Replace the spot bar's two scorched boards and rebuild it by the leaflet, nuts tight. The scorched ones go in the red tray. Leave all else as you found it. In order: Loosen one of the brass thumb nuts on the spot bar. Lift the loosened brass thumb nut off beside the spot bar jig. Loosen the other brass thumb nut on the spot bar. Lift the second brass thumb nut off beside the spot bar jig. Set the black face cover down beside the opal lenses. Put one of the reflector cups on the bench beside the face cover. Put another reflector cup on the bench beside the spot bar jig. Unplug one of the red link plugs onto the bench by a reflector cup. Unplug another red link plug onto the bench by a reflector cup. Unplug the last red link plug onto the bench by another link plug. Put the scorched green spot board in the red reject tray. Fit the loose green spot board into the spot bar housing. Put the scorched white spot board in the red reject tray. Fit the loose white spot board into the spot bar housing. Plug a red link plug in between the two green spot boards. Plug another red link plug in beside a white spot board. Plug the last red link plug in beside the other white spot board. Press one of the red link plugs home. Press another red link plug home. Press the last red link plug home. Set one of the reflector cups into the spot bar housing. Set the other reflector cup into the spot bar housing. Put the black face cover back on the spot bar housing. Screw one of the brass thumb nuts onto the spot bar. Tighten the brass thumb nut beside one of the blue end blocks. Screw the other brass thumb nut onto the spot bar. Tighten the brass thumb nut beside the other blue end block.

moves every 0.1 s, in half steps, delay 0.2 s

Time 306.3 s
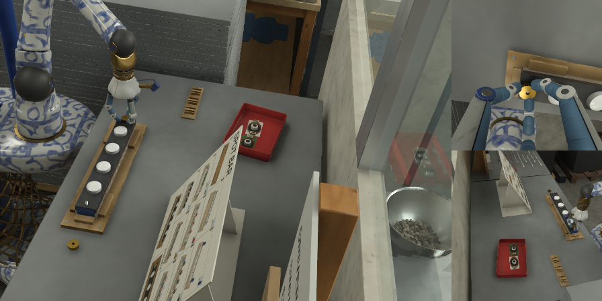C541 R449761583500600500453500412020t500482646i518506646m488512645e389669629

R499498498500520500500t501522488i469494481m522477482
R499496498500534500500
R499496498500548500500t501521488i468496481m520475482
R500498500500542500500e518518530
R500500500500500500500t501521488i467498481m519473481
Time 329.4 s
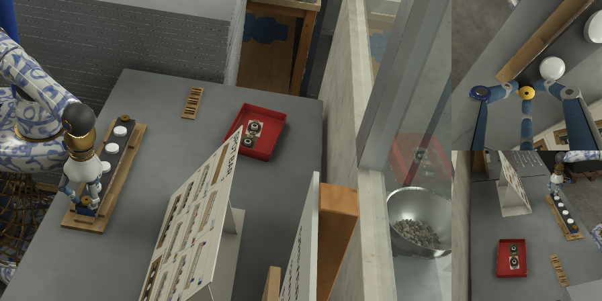C541 R436760496500600500598500521033t500476646i521512647m479512646e374682546

R500500500498388501500
R498500501500388500500
R500500500500390500500e479532473
R500500500500390500500
R500500500500390500500
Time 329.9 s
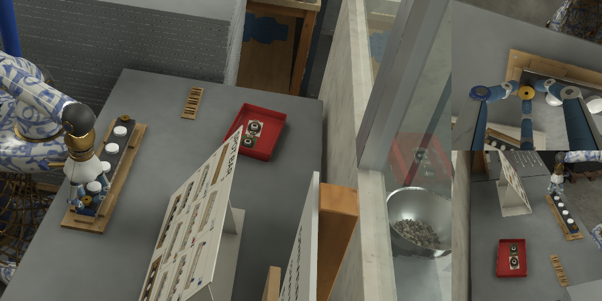C541 R436760496500600500531500595033t500476646i521512647m479512646e368689540

R500500500498388501500e486534475
R500502500498396501500
R500502500500436500500
R500500500500478500500
hold
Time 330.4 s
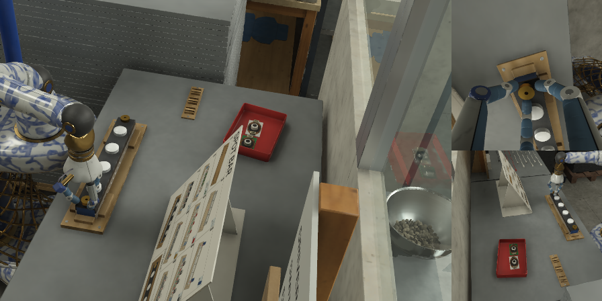C541 R436761496500600500438500579033t500476646i521512647m479512646e364698533

hold
R501500502500504500500t500502500i497499500m502499500
R501500502500506500500t500504500i496498500m504498500
Rt500504500i496498500
R500498500500506500500t500504500i496497500m504497500
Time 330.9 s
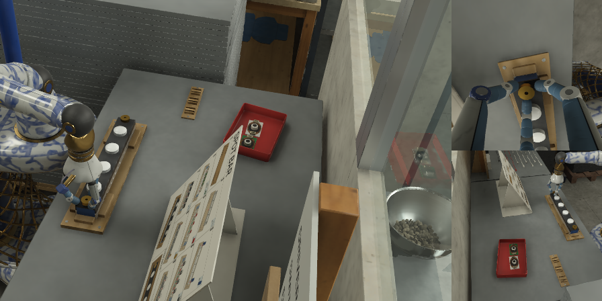C541 R436761496500600500436500577030t500477646i520511647m480512646e364699532

R498498501500524500500t500504500i496497500m504497500
R498500501500546500500t500502499i496498498m503498498
R500500500500576500500t500507497i490495495m509494495e509482513
R500500500500600500500t500512494i485493491m515491491
R499500498502610499500t500513494i484492491m515491491
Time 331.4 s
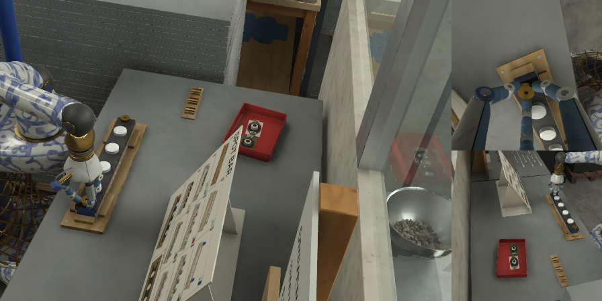C541 R436760496500600500458500591024t500479647i517509647m483510647e364697534

R500498500502610499500
R500498500500612500500m515491492e518470524
R500498500500612500500
R500498500500612500500
R500498500500612500500e521474524
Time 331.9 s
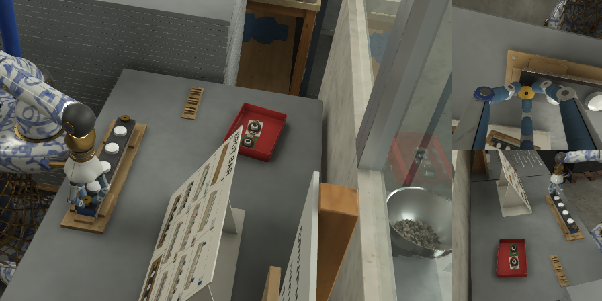C541 R436761496500600500555500583021t500481646i515509646m484510646e369689540

R500498500502610499500
R498498501502612499500
R498498501500612500500e521480524
R498498501500612500500
R500498500499610498500
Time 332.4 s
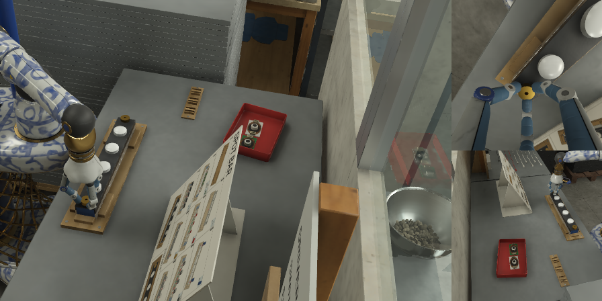C541 R436761496500600500600500504021t500481646i515509646m484510646e375682546

R500498500500610500500
R500498500500612500500e520488517
R500498500500612500500
R501498502499612498500
R501498502499612498500e517492517
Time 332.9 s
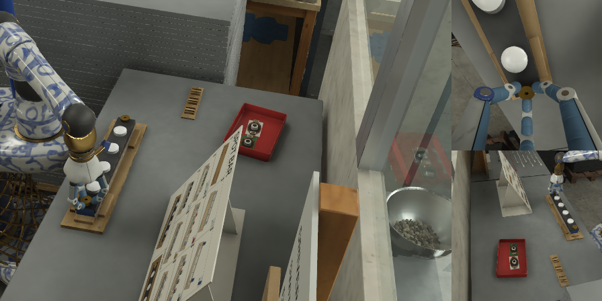C541 R436761496500600500545500411021t500481646i516509646m484510646e381678552

R500498500500610497500i486491492m514489492
R498496501502610499500
R500496503500612500500
R501498502500612500500e515494511
R500498500500612500500
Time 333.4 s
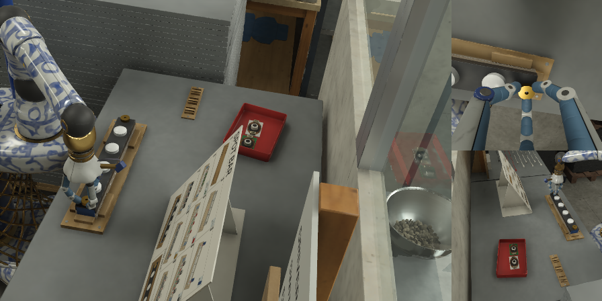C541 R436761496500600500445500416021t500481646i516509646m484509646e386676556

R500498500499610498500
R500498500499610498500
R500498500500604500500
R500496500500566500500e504500502
R500496500500526500500
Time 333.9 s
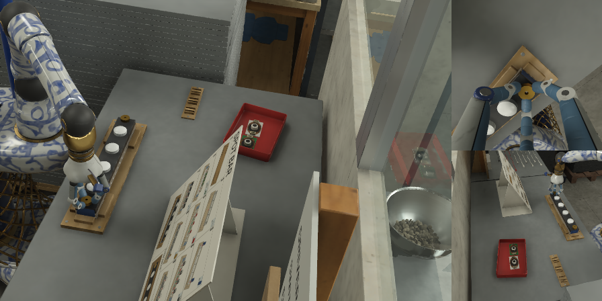C541 R436761496500600500400500504021t500481646i516509646m484509646e391674559

hold
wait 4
R500494500
Rm515491492
hold
hold
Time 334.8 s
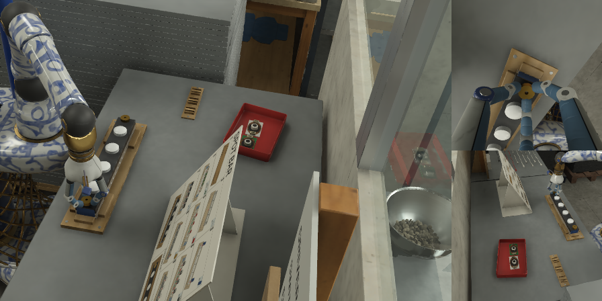C541 R436761496500600500403500524022t500481646i516509646m484509646e392674560

R500496500500496500500t500506497i492495496m507495496
R500496500500494500500t500499500i500499500m500499500
Ri501500500m499500500
R500496500500494500500t500499500i501501500m499501500
R500498500500476500500t500498500i502501500m499501500
R500500500500454500500t500497500m498501500
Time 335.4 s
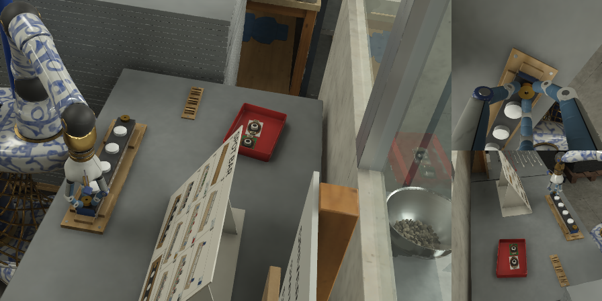C541 R436761496500600500402500522024t500480646i517510647m482510647e391674560

R500500500500424500500t500498500
R500500500500400500500i502501500
R500500500500392500500e482504489
R500500500498390501500t500499500i502501500m499501500
R500500500498388501500
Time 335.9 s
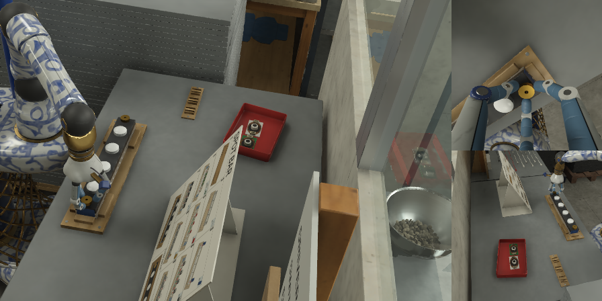C541 R436760496500600500405500468030t500477646i519511647m480511647e390675559

R500500500500386500500e480506486
R500500500501388502500
R499500498501390502500
R500500500500390500500e478508484
R500500500500388500500
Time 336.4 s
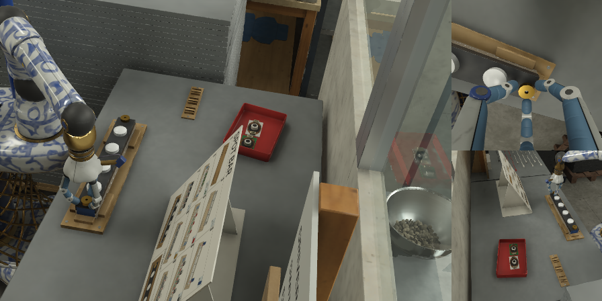C541 R436760496500600500470500405032t500476646i521512647m479512647e385676555

R498500501500388500500
R501498502498388501500e477514483
R500500500498390501500
R499500498500390500500
R500500500501388502500e476518476
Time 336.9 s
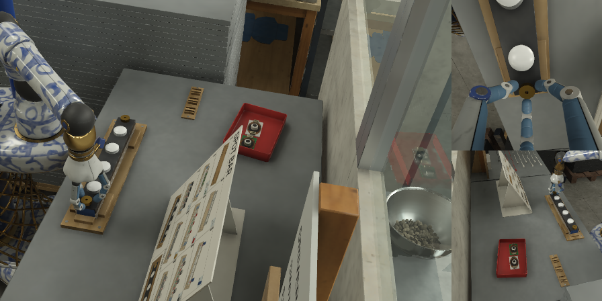C541 R436760496500600500575500434033t500476646i521512647m479512647e379678551

R500500500501390502500
R500500500500390500500
R501500502498388501500e475524477
R500500500498388501500
R500500500500388500500
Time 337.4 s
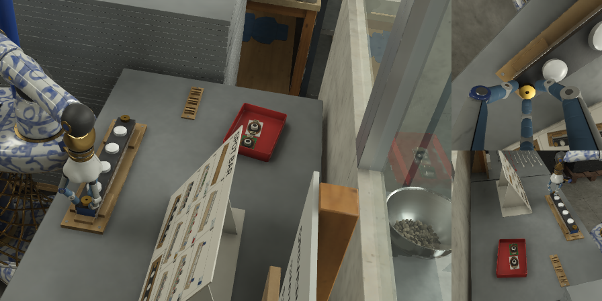C541 R436760496500600500595500531033t500476646i521512647m479512647e373683545

R501500502500388500500e478530474
R500500500500390500500
R500500500500390500500
R500500500498388501500e483532475
R500500500498388501500
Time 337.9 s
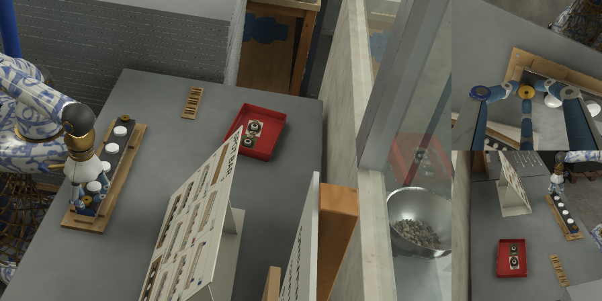C541 R436760496500600500521500598033t500476646i521512647m479512647e367691538

R500500500500396500500
R500500500500436500500
hold
hold
R501500502500500500500
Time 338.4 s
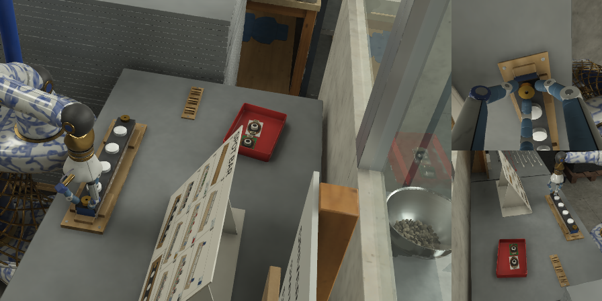C541 R436760496500600500436500577033t500476646i521512647m479512647e364698533

Rt500502500i497498500m503498500
R500500500500504500500t500504500i495497500m505497500
R500500500500506500500t500504500
Rt500504501i495497500m505497500
R500500500500506500500t500504500i499500499m500500499
R500500500500524500500t500502499i496498498m504497498e501498502
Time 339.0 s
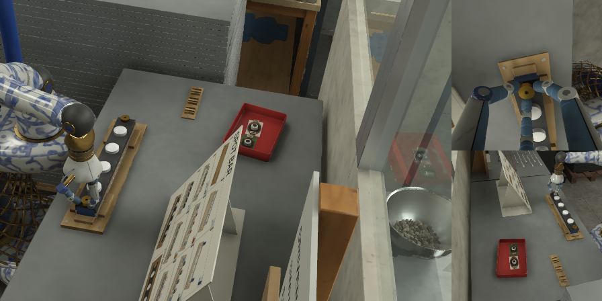C541 R436760496500600500437500578026t500479646i518510647m482510647e364698533

R500500500500546500500t500506496i489494494m511494494
R500500500500576500500t500511494i483491491m517490491
R500498500500600500500t500512494i482490490m517489490
R500498500500608500500i483491491m516489491e514470522
R499498498500612500500
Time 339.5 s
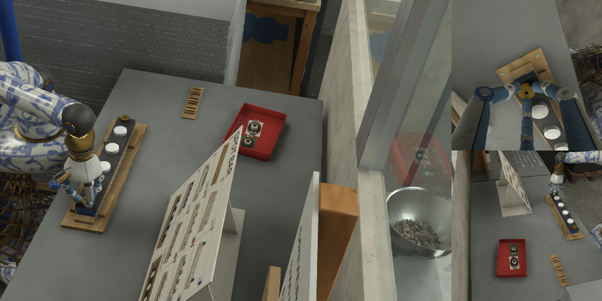C541 R436760496500600500467500594022t500481646i516509646m484510646e365695535

R499498498502612499500
R500498500500612500500
R500498500500612500500e520474523
R500498500500612500500
R499498498502612499500
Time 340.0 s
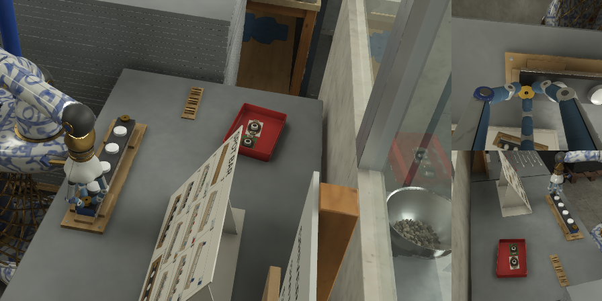C541 R436761496500600500564500577021t500481646i516509646m485510646e370687542

R500498500500612500500m515488491
R500498500500612500500e521480524
R498498501499612498500
R498498501499610498500
R498498501500610500500e520488517
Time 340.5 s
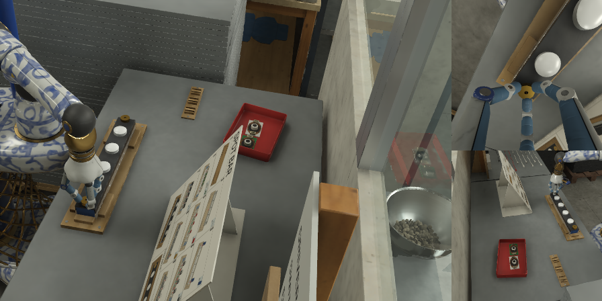C541 R436761496500600500599500483021t500481646i516509646m484510646e376681548

R500498500502610499500
R500498500502612499500
R500498500500612500500
R501496502500612500500e519490516
R501498502499612498500
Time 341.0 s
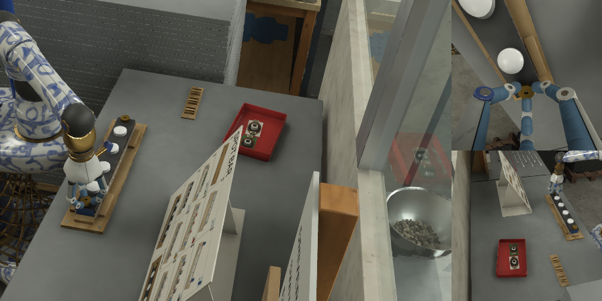C541 R436761496500600500535500406021t500481646i515509646m484509646e382677553

R501498502499610498500
R500496503500610500500
R500498500502612499500e513496510
R501498502502612499500
R501496502500610500500
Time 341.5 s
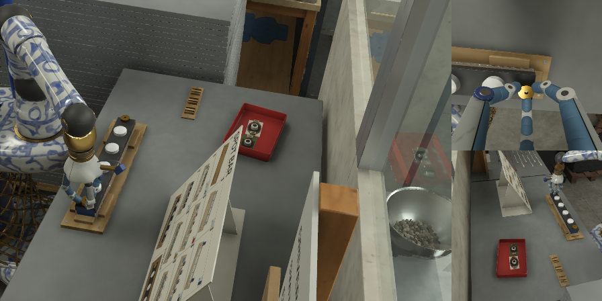C541 R436761496500600500437500422021t500481646i515509646m484509646e388675557

R501498502500612500500e512496511
R500498500499604498500i485490492
R500496500500566500500
hold
hold
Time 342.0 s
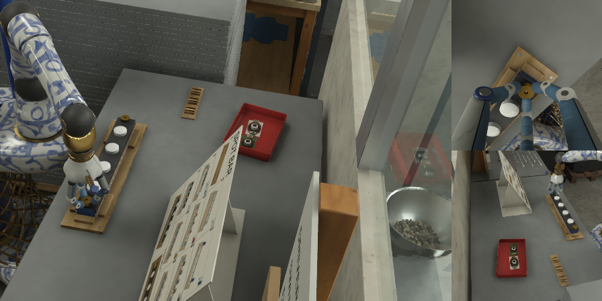C541 R436761496500600500400500505021t500481646i515509646m484509646e391674559

hold
R500498500499496498500t500506497i492495496m508494496
R500498500499494498500t500499500i499500500m501500500
R500498500500496500500i501500500m499500500
R502498499500494500500t500499500i501501500m499501500
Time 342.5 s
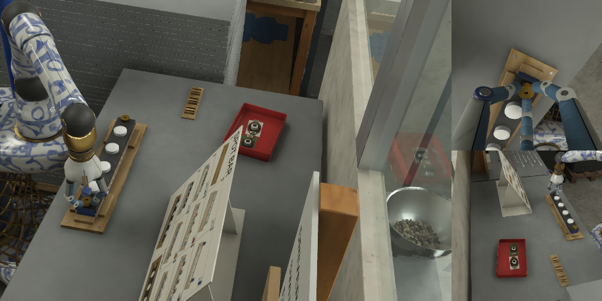C541 R436761496500600500403500523021t500481646i516509647m484510646e392674560

R500498500500478500500t500498500i502501500m499501500
R500500500500454500500t500497499i502501499m498501499
R500500500500424500500t500499500i502500499
R500500500498400501500e482504489
R500500500498390501500t500500501i503501500m498501500
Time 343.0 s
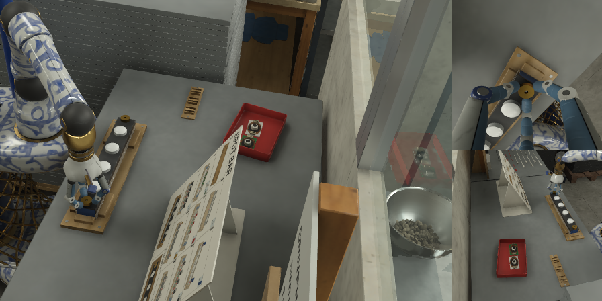C541 R436760496500600500400500504028t500477646i518511647m481511647e391674560

R500500500500388503500t500499500
R500500500501388502500t500499500
R500500500500390500500t500499500e480506486
R498500501500390500500
R498500501500388500500
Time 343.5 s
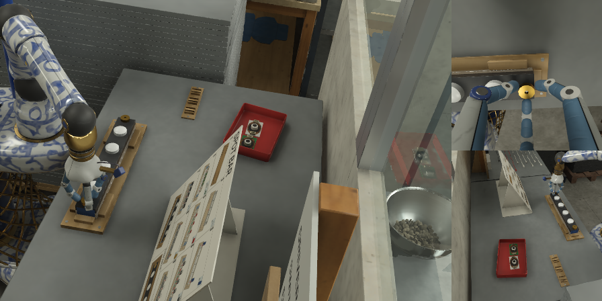C541 R436760496500600500442500419032t500477646i521512646m479512646e387675557

R500500500500388500500e478510484
R500500500498390501500
R500500500498388501500
R500498500501388502500e477514480
R500500500501390502500
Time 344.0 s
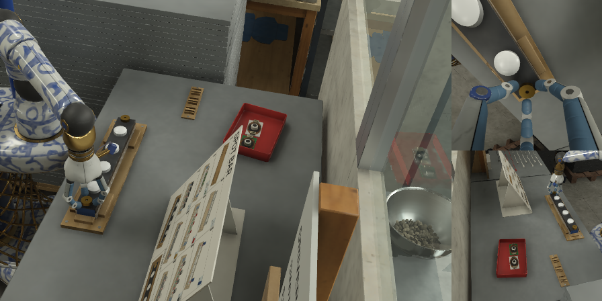C541 R436761496500600500541500409033t500476646i521512646m479512646e382677553

R500500500500390500500
R501500502500390500500e475518477
R500500500498388501500
R500500497498388501500
R501500502498388501500e477526473
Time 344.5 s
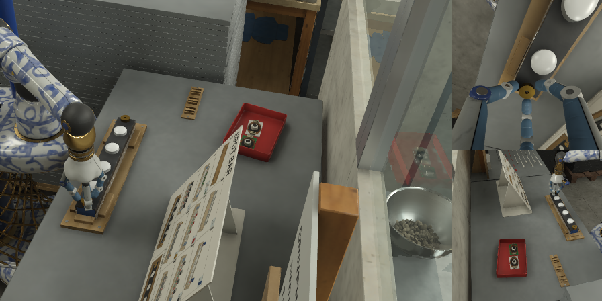C541 R436760496500600500599500489033t500476646i521512646m479512646e376681548

R500500500501388502500
R499500498501390502500
R501500502500388500500
R500500503500388500500e478530474
R498500501498390501500
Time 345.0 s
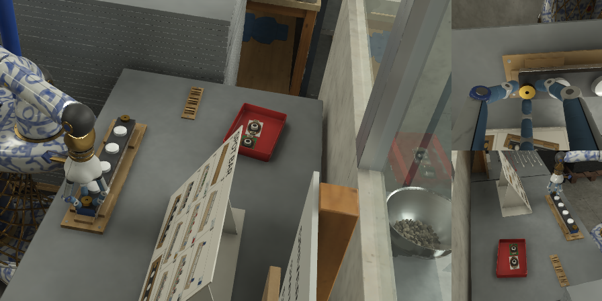C541 R436760496500600500559500581033t500476646i521512646m479512646e370688541

R500500500500390500500
R500500500500388500500e485536473
R500500500500396500500
R500500500500436500500
R500500500498476501500
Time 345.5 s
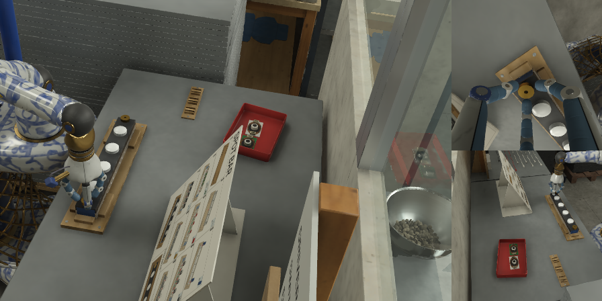C541 R436760496500600500460500591033t500476646i521512646m479512646e365696534

hold
R501500502500500500500
Rt500502500i498499500m502499500
R500500500500504500500t500504500i496498500m504498500
R500500500500506500500i496498500
Rt500504500i496498500m504498500
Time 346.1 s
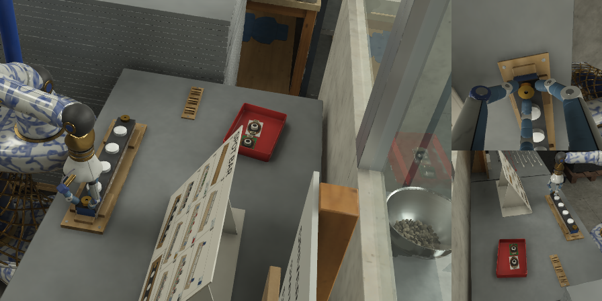C541 R436760496500600500435500576032t500477646i521512646m479512646e364698533

R500498500500504500500t500499500i496498500m504498500
R500498500500522500500i498499500m500499500
R500500500500546500500t500508497i489494495m510494495
R500500500500574500500t500518492i479488487m521487487e508482512
R502500499502598499500t500520490i476487484m524485484
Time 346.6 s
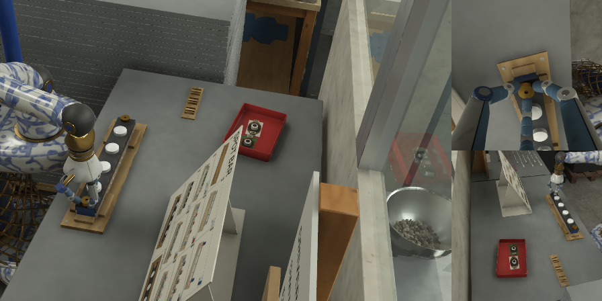C541 R436760496500600500442500582025t500479646i517510647m483511647e364697533

R500500497502606499500t500520489i476486483m524484483
R499498498500608500500t500521488i474485481m525482481
R500498500500608500500t500521489e518472524
R500498500500608500500
R500498500500608500500m524481482
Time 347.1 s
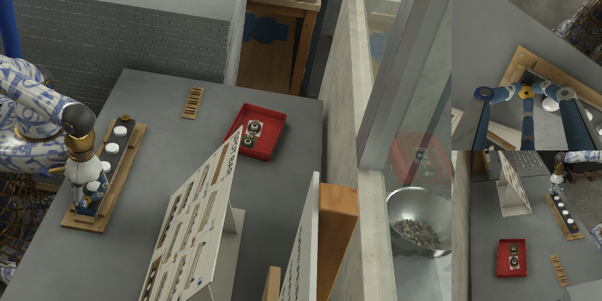C541 R436761496500600500525500597020t500482645i515509646m486512646e368690539

R499498498500608500500e520476523
R499498498500608500500
R499498498500608500500
R500498500499608498500e521480521
R500496500499610498500
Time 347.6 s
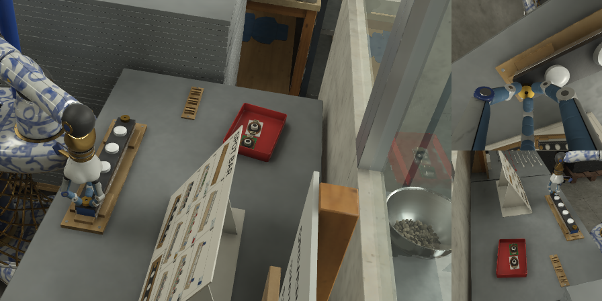C541 R436761496500600500592500540020t500482645i515509646m486511646e373684545

R500498500502608499500
R500498500502606499500
R500496500500606500500e520488517
R500498500500608500500
R500498500500608500500
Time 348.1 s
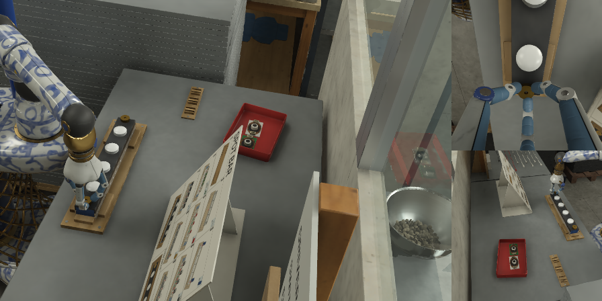C541 R436761496500600500576500435020t500482645i515509646m486511646e380679551

R500496500499610498500
R500496500499608498500i475485482m524480481e515492514
R498498501500608500500
R498496501500608500500
R501496502499604498500
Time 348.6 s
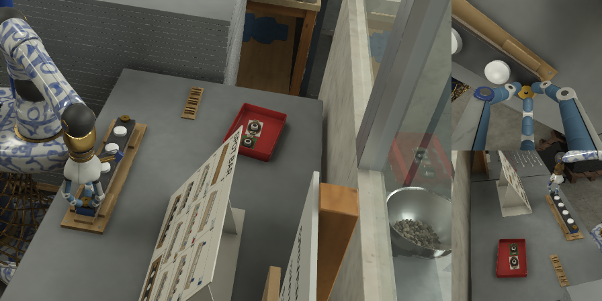C541 R436761495500600500486500401020t500481646i515509646m486511646e385676555

R501498502499586498500
R501496502500564500500e504498505
R500496500500554500500
R500496500500552500500t500522488i474486482m523480482
R500496500500552500500
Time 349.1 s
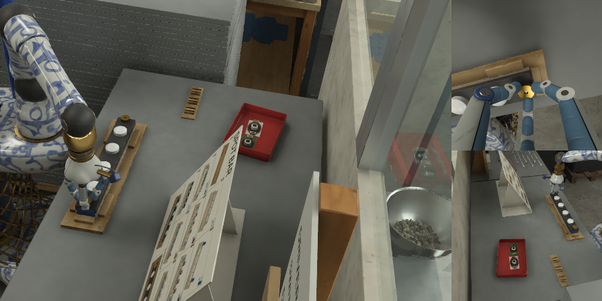C541 R436761496500600500419500441020t500481646i515508646m486511646e389675558

R500498500500552500500
R500496500499552498500i473487482m522479482
R500496500499550498500
R500496500500540500500
R500496500500526500500i473489482m521477482
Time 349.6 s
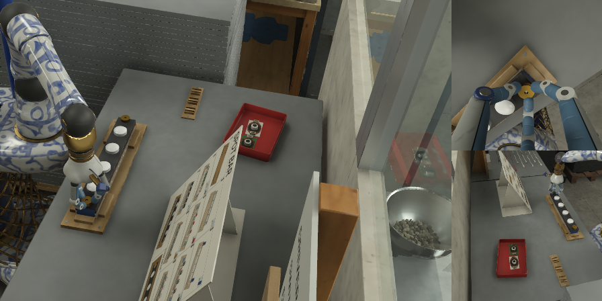C541 R436761496500600500400500490020t500481646i516507646m487512645e391674559

R500500500500498500500
R500500500500490500500
Ri472489482m520476482
hold
hold
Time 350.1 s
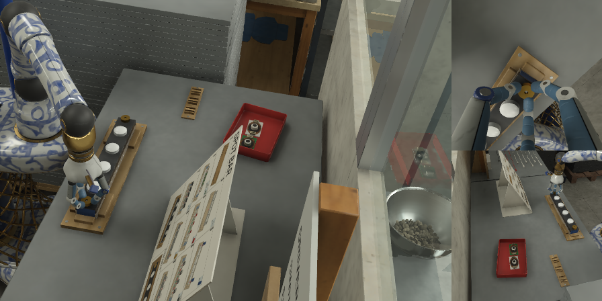C541 R436761496500600500400500505020t500481646i516508646m487512645e391674560

R500498500t500520489i475489485m521480484
R500496500t500510496i488495495m509491495
Rt500499500i500500501m500500501
Ri501500500m499500500
Rt500498499i501501499m499500499
R500494500i501501499m498500499
R500482500t500497500i502502499m497501499
R500470503500494500500t500490501i509506500m489504500
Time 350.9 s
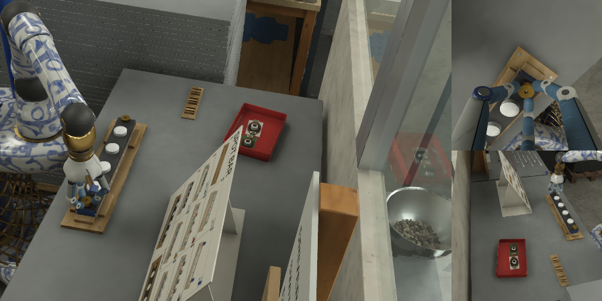C541 R436761496500600500400500505025t500479646i518508647m485513646e391674560

R503462513500466500500t500485501i513509501m485506501
R504458523500432500500i512508501m486505501
R505456530498414501500t500493500
R505456533498408501500
R506456537501406502500e486488523
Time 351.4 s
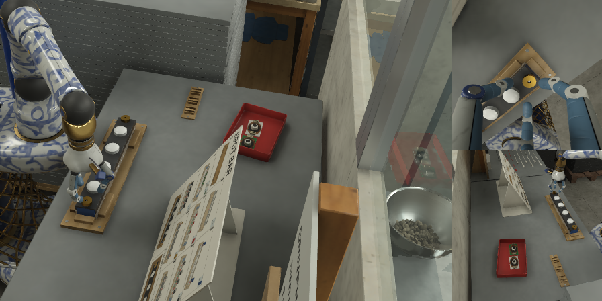C541 R437754497501600500401501488048t500467646i527515647m473517646e390672563

R506458537501406502500i501501500e484490522
R506460537501406502500
R507460536501408502500
R506466532500420500500
R504474523500438500500
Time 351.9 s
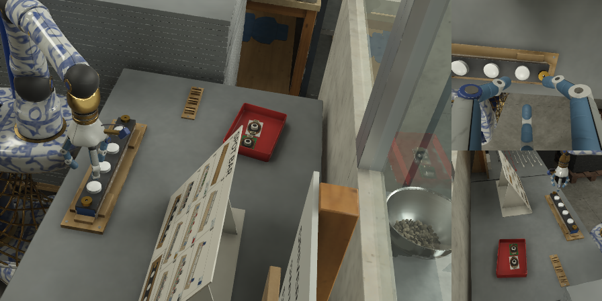C541 R438741508500600500452500412059t500462646i533519647m468519647e387669571

R502484514501464502500
R501494504501488502500
hold
hold
hold
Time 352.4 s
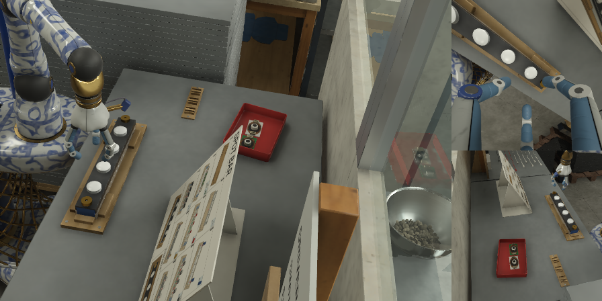C541 R439735513500600500498500400059t500462646i533519647m468519647e386667575

hold
R500502500
hold
R500502500
hold
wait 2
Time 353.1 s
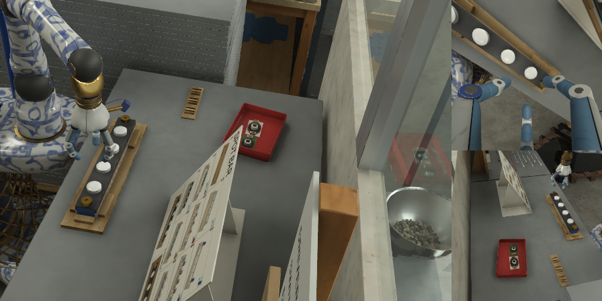C541 R439735513500600500498500400059t500462646i533519647m468519647e386667575

hold
hold
hold
hold
hold
